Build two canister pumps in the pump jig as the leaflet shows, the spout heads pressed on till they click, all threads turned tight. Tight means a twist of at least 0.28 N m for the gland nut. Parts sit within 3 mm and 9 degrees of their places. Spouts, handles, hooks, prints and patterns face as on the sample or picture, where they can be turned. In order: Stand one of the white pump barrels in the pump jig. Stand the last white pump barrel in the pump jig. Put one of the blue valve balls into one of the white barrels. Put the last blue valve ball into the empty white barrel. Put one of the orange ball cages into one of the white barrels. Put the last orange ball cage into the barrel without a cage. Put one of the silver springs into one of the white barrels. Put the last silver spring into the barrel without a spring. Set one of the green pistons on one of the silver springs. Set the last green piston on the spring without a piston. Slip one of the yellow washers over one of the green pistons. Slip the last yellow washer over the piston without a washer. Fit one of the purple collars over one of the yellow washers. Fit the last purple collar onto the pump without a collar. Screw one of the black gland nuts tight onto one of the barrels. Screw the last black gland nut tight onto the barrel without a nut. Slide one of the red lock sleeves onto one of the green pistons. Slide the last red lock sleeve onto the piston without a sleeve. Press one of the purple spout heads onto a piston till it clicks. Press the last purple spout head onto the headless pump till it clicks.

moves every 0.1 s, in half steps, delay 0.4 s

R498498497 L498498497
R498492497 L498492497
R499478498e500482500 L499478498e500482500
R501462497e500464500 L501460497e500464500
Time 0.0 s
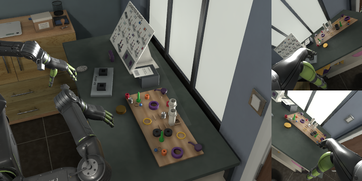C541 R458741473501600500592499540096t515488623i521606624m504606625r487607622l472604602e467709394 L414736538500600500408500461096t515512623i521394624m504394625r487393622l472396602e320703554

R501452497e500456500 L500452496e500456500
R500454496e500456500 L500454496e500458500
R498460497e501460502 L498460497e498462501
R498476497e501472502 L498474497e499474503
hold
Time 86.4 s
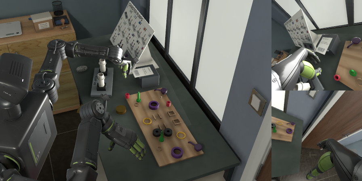C541 R490728431501600500599499485096t515488623i521606624m504606625r487607622l472604602e455696360 L489766587501600499468499405016t515467623i523437625m506437625r490460564l479461558e405718580

L512512481500500500500
L501502494
hold
hold
hold
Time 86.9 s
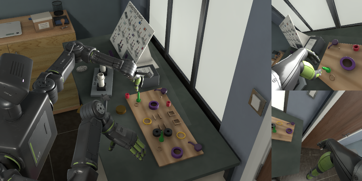C541 R491728431501600500599499485096t515488623i521606624m504606625r487607622l472604602e455696360 L504773570501600500468500405021t515471624i524435625m506436625r490460566l479461560e425720577

hold
L497534499
L497566499
L497554499
L497526499t500495500i500504500m500504500
L497510499
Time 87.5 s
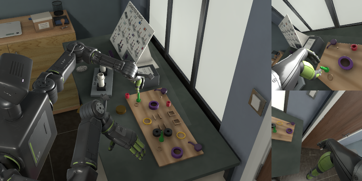C541 R490728431501600500599499485096t515488623i521606624m504606625r487607622l472604602e455696360 L505773569501600500467500405021t515471624i524435625m506436625r490460566l479461560e426720577

Li500504500m500505500
L498498497t500496500i500504500m500505500
Lt500496500i500504500m500505500
Li500505500m500505500
Lt500501500i500505500m500501500
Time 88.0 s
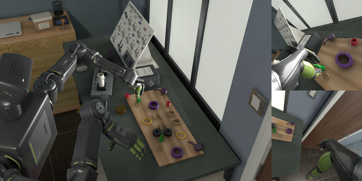C541 R490728431501600500599499485096t515488623i521606624m504606625r487607622l472604602e455696360 L505785569500600500468500405015t515468624i524438625m506439625r490460566l479461560e427721576

Li500505500
L496494500i500505500m500499500
L489476502t500495499i500501499m500503499
L479456508501500502500t501489497i499501498m500505498r500500498l500500498
L454442521502500503500t501492498i499500499m500503499r500500497
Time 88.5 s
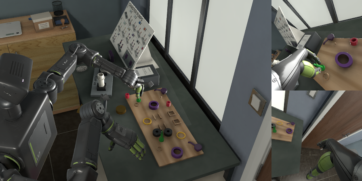C541 R490728431501600500599499485096t515488623i521606624m504606625r487607622l472604602e455696360 L505785569501600500468500405006t515465625i524444625m506444626r490460566l479461560e427721576

L433434532501500506500i499502499m500503499l501500497
L421432539501500506500t501493498i499503499m500504498r500500497
L417436541501500506500t501492498i499504499r500500497l501499498e417496511
L416442540502500508500t501491497i499505498m499505497r500500497l500500498e417502506
L413444542502500508500t500490497r500500497l500500498e415504503
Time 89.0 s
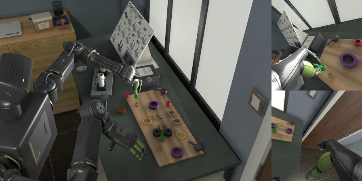C541 R490728431501600500599499485096t515488623i521606624m504606625r487607622l472604602e455696360 L500778572499600501467500405004t515464624i524445625m506444625r490460564l479461558e421720578

L412448544501500506500t500489497m499505498l500500498e415504496
L412456544501500506500r500499497l500499498
L408464545502500508500t501491498i499504499l500499498
L411476543t501494498i499503499m500504498l500499498
L436502530502500503500i499504499r499499499
